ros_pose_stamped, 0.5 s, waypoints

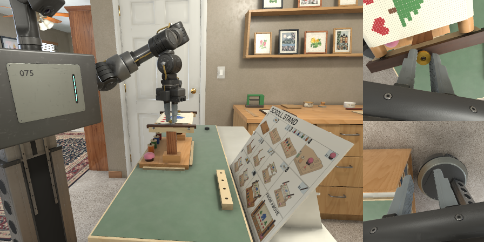R 400 -400 264, 0 0 -100, -81 -59 0, 31. L 402 284 216, 0 0 -100, 99 -10 0, 20. Base. Camera 811 -363 399, -47 85 -24, 87 49 -1
right_pose: {position: {x: 0.3997, y: -0.4000, z: 0.2643}, orientation: {x: 0.892, y: -0.452, z: 0.002, w: 0.000}}
right_gripper: {position: 0.0311}
left_pose: {position: {x: 0.4020, y: 0.2839, z: 0.2161}, orientation: {x: 0.743, y: 0.670, z: 0.000, w: 0.001}}
left_gripper: {position: 0.0200}
base: {forward: 0.0000, left: 0.0000, turn_left: 0.000}

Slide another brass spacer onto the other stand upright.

right_pose: {position: {x: 0.3998, y: -0.3997, z: 0.2643}, orientation: {x: 0.892, y: -0.452, z: 0.002, w: 0.001}}
left_pose: {position: {x: 0.4024, y: 0.2839, z: 0.2096}, orientation: {x: 0.743, y: 0.670, z: 0.000, w: 0.001}}
left_gripper: {position: 0.0004}
base: {forward: 0.0001, left: 0.0000, turn_left: -0.001}
